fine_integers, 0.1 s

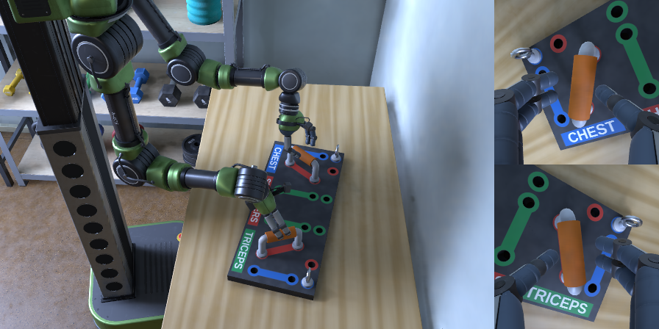R 460 -383 938, 41 -20 -89, 8 -96 26, 42, tips 0 -30 145, 12 29 147, -12 29 147. L 596 -82 939, 39 -12 -91, -77 -58 -26, 42, tips 0 30 146, 12 -29 147, -12 -29 147. Base. Camera 244 -1266 2122, 10 69 -72, 99 -15 -1
45987,-38295,93754,28358,1875,5941,4151,0,-2960,14522,1151,2926,14687,-1152,2875,14673,59589,-8231,93896,-26499,13982,-6290,4219,0,3041,14576,1151,-2886,14665,-1152,-2889,14668,0,0,0

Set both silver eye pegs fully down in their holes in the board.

46174,-38740,95495,28769,-586,6044,4170,0,-2967,14517,1151,2924,14683,-1151,2888,14666,59969,-8073,95512,-27961,11820,-6234,4238,0,3055,14571,1151,-2932,14658,-1151,-2936,14661,1,7,-3
